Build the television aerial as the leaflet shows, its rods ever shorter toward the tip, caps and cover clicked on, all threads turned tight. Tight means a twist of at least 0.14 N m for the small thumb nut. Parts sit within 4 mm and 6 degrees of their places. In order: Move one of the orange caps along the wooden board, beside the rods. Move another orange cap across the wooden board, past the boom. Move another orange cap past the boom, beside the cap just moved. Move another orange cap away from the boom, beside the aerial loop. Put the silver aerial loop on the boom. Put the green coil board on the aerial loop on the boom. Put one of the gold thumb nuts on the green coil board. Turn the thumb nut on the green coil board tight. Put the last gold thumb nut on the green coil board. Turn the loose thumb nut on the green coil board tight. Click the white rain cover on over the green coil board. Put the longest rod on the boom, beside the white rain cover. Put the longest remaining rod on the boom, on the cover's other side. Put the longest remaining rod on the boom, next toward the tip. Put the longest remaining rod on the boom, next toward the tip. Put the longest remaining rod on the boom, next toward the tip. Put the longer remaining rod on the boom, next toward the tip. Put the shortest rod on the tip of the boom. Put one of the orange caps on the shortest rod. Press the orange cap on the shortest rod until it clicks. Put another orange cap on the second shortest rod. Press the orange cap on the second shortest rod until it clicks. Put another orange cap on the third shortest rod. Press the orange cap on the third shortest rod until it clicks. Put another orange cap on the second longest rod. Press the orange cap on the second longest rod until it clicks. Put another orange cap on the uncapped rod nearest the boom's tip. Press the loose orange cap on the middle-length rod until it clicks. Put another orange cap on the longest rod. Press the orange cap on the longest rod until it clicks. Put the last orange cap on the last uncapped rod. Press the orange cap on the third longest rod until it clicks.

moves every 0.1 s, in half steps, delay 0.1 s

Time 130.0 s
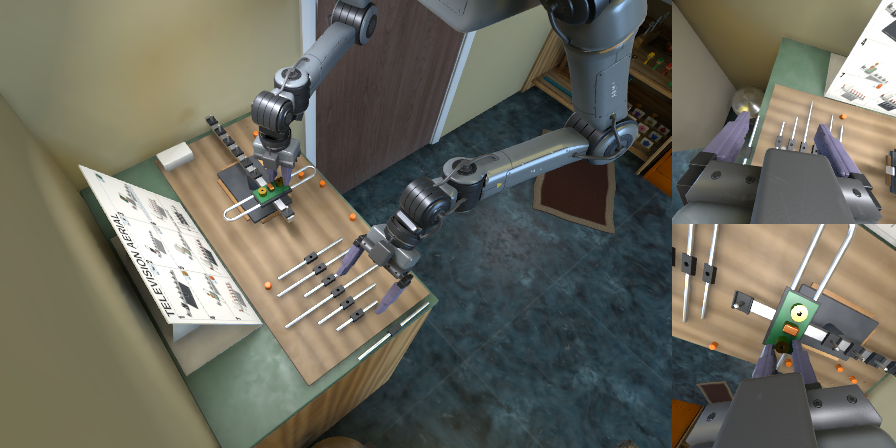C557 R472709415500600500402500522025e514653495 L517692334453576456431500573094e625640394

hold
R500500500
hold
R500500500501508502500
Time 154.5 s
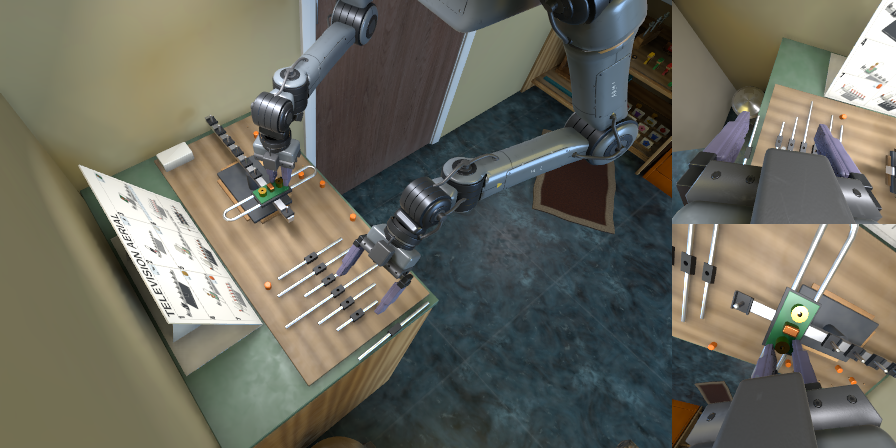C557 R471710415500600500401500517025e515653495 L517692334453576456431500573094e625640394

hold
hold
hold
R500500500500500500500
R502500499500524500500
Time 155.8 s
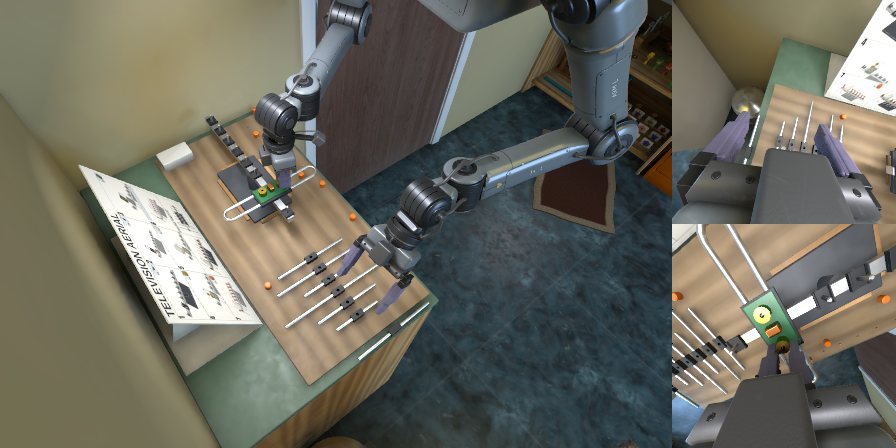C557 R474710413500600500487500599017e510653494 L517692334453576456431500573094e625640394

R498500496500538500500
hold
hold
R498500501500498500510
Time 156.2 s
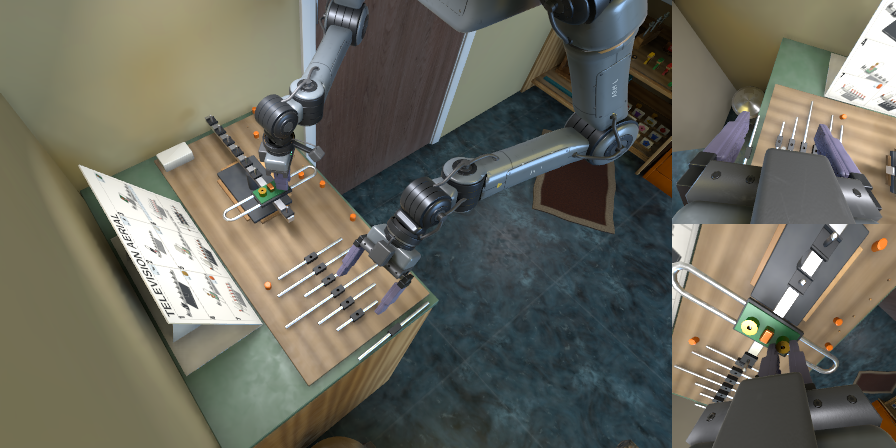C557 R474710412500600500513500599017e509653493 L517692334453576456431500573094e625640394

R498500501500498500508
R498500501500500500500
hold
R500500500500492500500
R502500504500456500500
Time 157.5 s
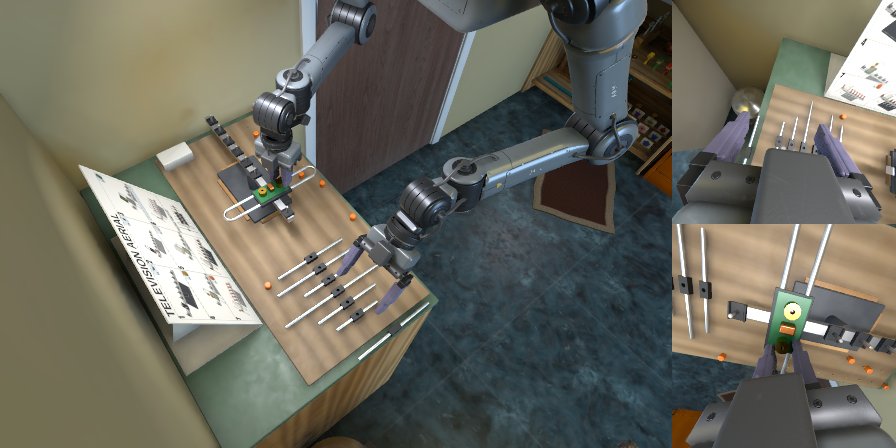C557 R472709415500600500404500530025e514653495 L517692334453576456431500573094e625640394

R498500501
R500500500500498500500
hold
hold
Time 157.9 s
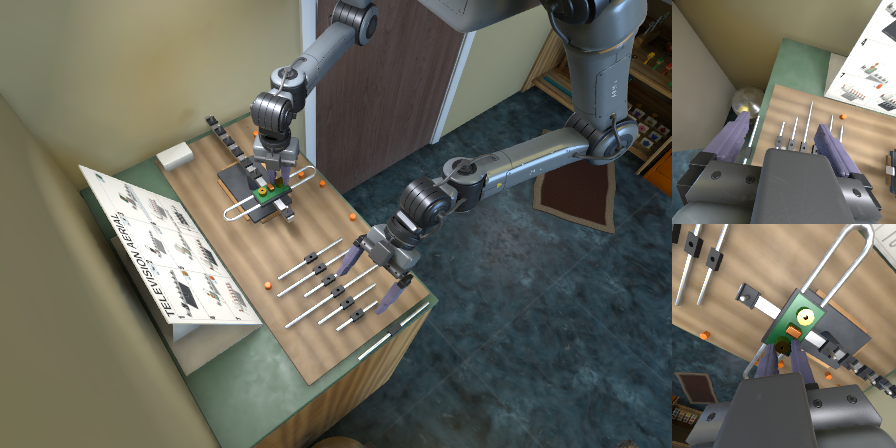C557 R471710415500600500401500513018e514653495 L517692334453576456431500573094e625640394

R500500500500508500500
R502500499500544500500
R506500498500582500500
R507500495500600500500
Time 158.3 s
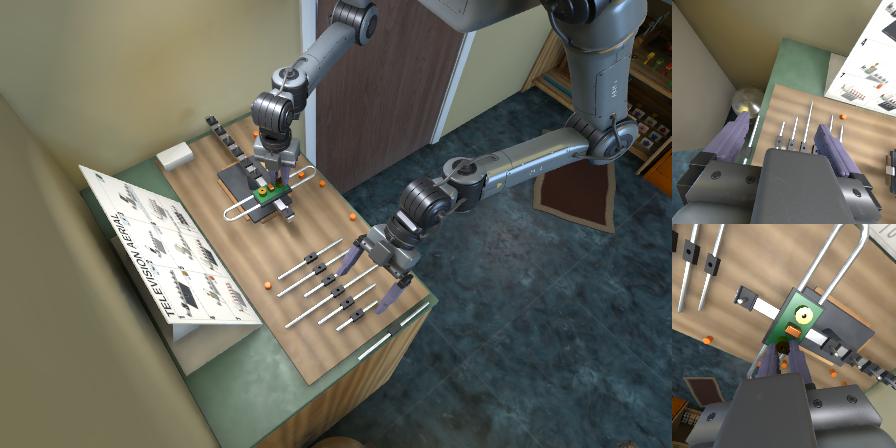C557 R472710415500600500406500535017e514653496 L517692334453577456431500573094e625640394

R507500495500602500500
R504500494500602500500
R503500492500602500500
R500500491500602500500
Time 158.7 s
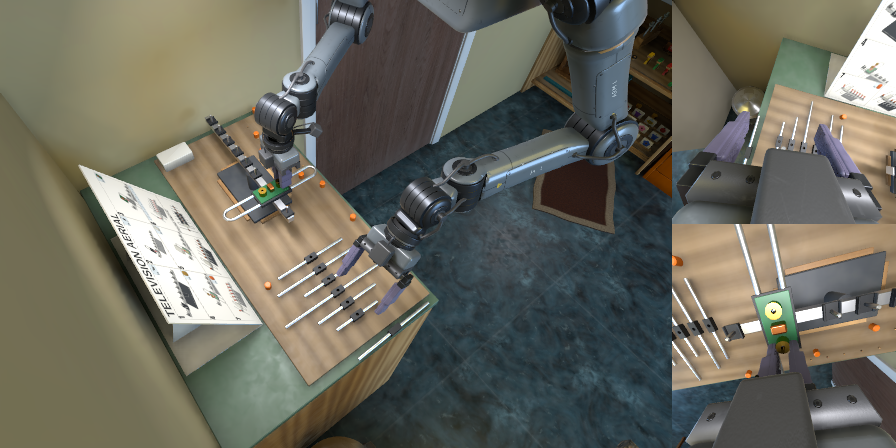C557 R473710414500600500459500591017e511653495 L517692334453576456431500573094e625640394

R499500492500596500510
R498500496500558500508
R499500498500520500500
hold
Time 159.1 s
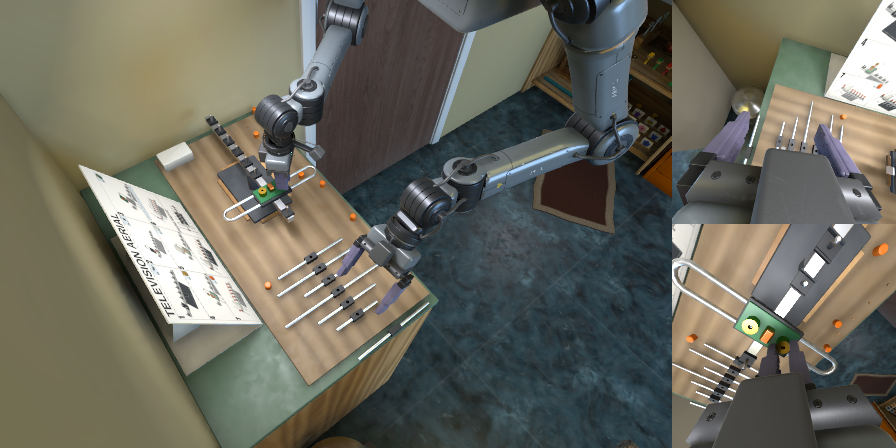C557 R474710413500600500512500599017e509653494 L517692334453576456431500573094e625640394

hold
hold
R501500502500492500500
R500500504500456500500
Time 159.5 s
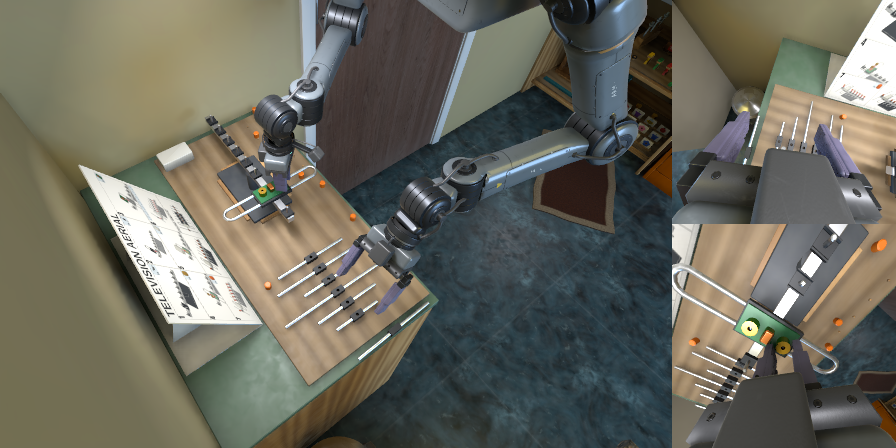C557 R474710412500600500513500599025e509653494 L517692334453576456431500573094e625640394

R499500507500416500500
R499500507500400500500
R497500508500398500500
R494500507500398500500
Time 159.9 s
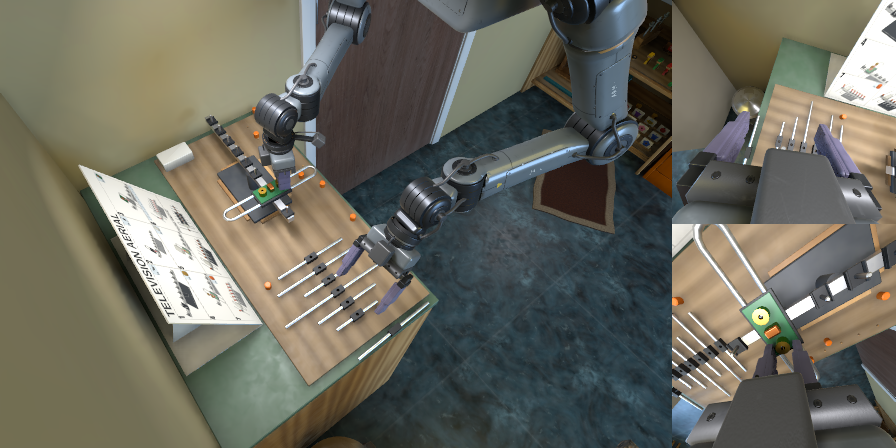C557 R473710414500600500453500588025e512653496 L517692334453576456431500573094e625640394

R493500505500398500500
R493500503500398500500
R493500503500404500475
R497500503500442500500
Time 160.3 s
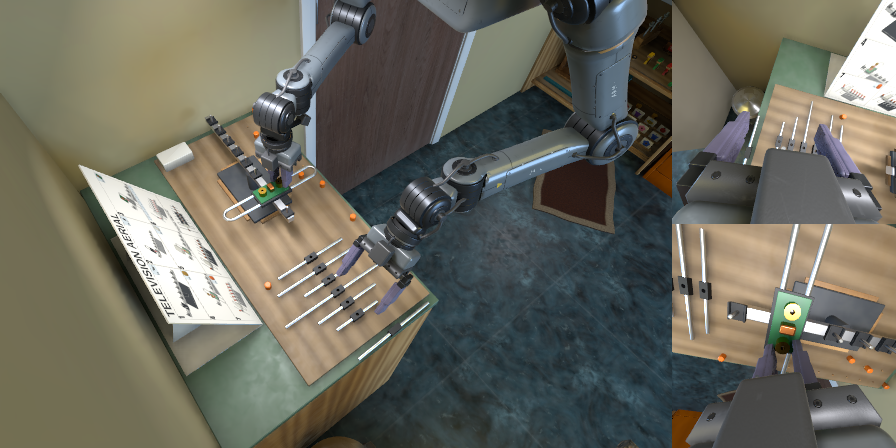C557 R472710415500600500405500530025e514653495 L517692334453576456431500573094e625640394

R501500502500480500500
R500500500
hold
hold
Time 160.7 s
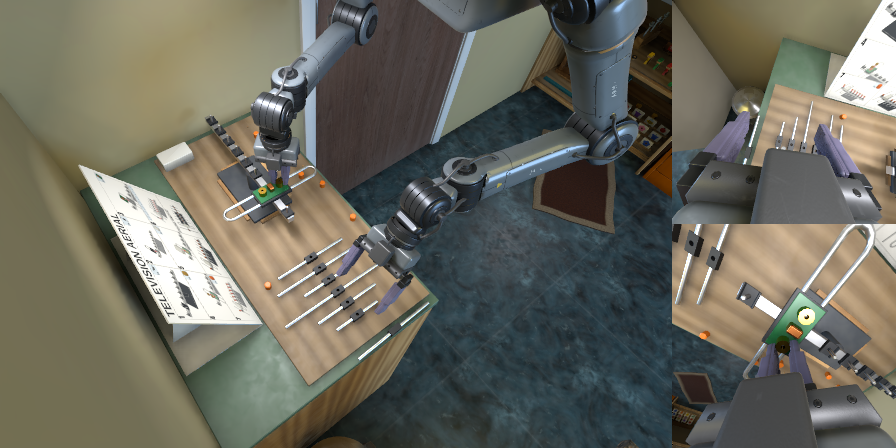C557 R471710415500600500401500512017e514653495 L517692334453576456431500573094e625640394

R499500498500508500500
R504500498500544500500
R506500498500584500500
R507500495499600498500
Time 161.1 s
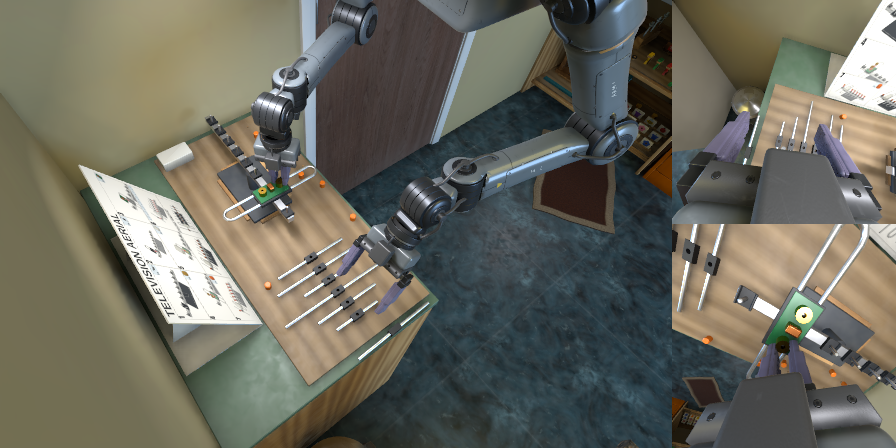C557 R472710415500600500406500535017e514653496 L517692335453576456431500573094e625640394

R506500493499602498500
R503500492500602500500
R503500492500602500500
R500500491500602500500
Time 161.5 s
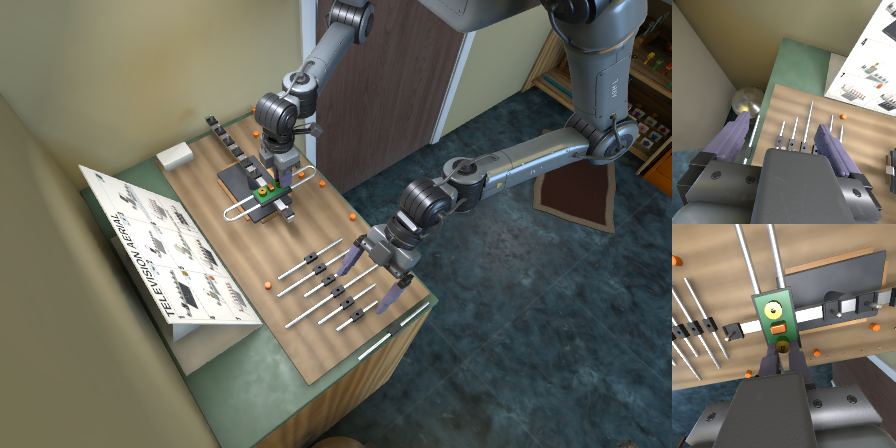C557 R474710414500600500458500591017e511653495 L517692334453577456431500573094e625640394

R499500492500596500500
R498500494500560500500
hold
hold
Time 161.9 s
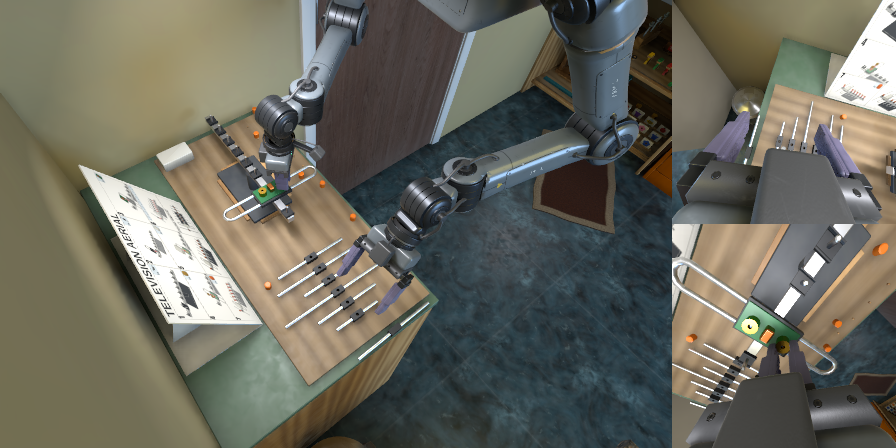C557 R474710412500600500513500599017e509653493 L517692334453576456431500573094e625640394

R498500501500500500510
R498500501500498500508
hold
hold
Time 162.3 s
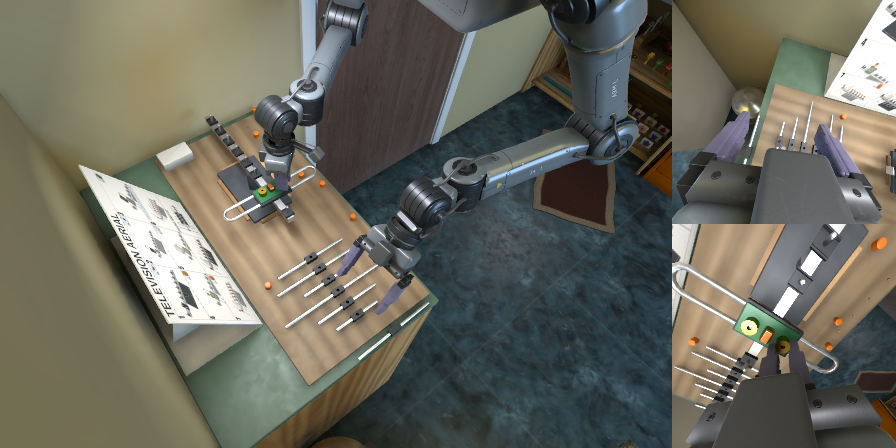C557 R474710412500600500513500599017e509653493 L517692334453576456431500573094e625640394

hold
hold
R500500500500492500500
R500500504500456500500
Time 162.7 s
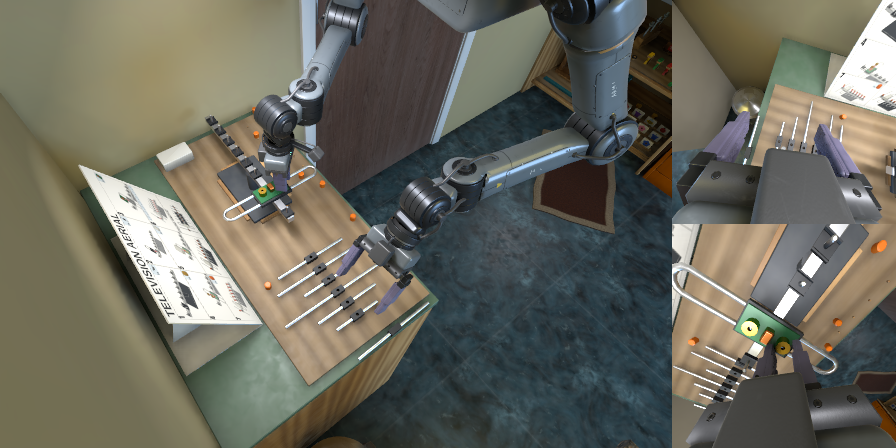C557 R473710413500600500512500599025e509653494 L517692334453576456431500573094e625640394

R501500506500418500500
R500500509500400500500
R497500508500398500500
R494500507500398500500
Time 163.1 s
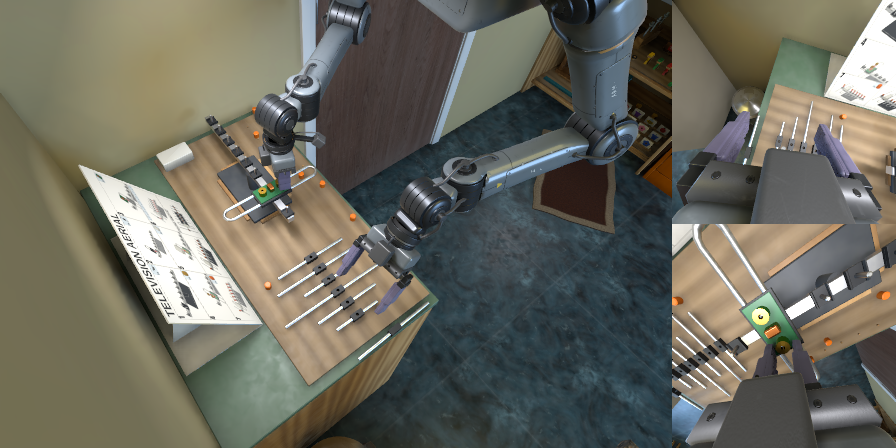C557 R473710414500600500453500588025e512653496 L517692334453576456431500573094e625640394

R493500505499398498500
R493500503499398498500
R493500503500406500475
R494500502500442500500
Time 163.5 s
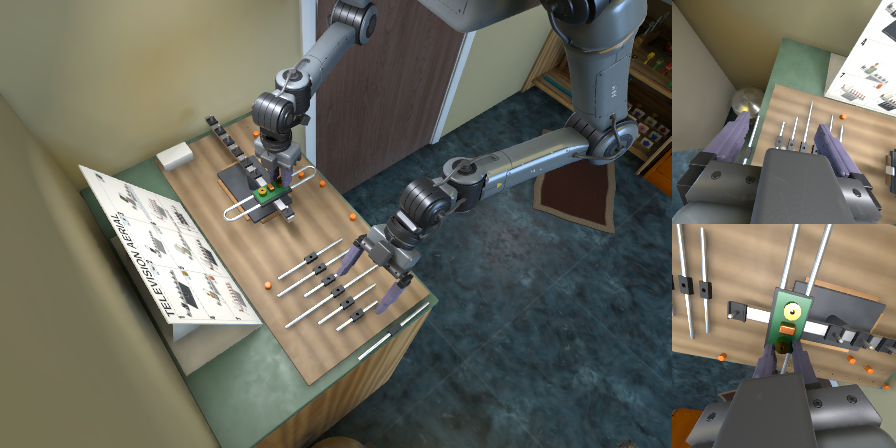C557 R472710415500600500405500530025e514653495 L517692334453576456431500573094e625640394

R498500501500480500500
hold
hold
hold
R500500500500508500500
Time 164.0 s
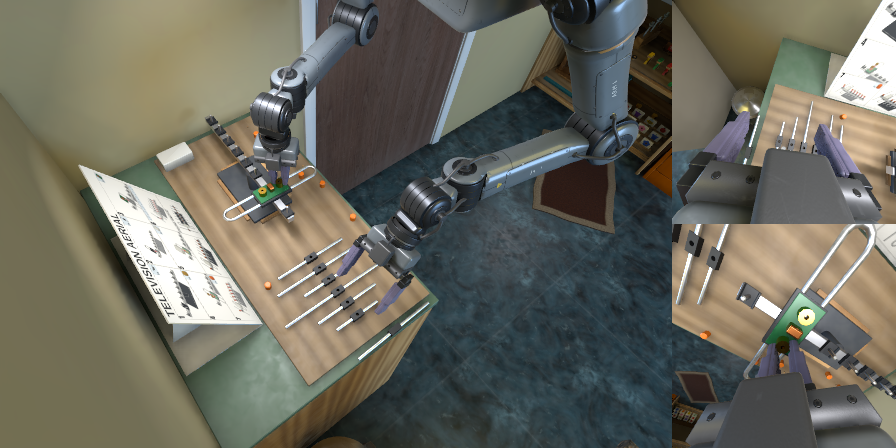C557 R471710415500600500401500513017e515653495 L517692334453576456431500573094e625640394

R502500499500544500500
R506500498500582500500
R507500495500600500500
R506500493500602500500
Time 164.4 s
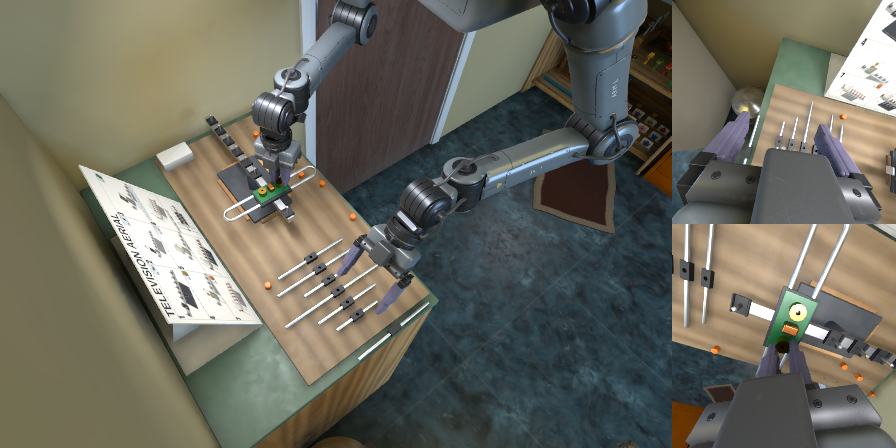C557 R473710415500600500415500553017e513653496 L517692334453577456431500573094e625640394

R504500494500602500500
R503500492500602500500
R500500491500602500500
R499500492500594500510
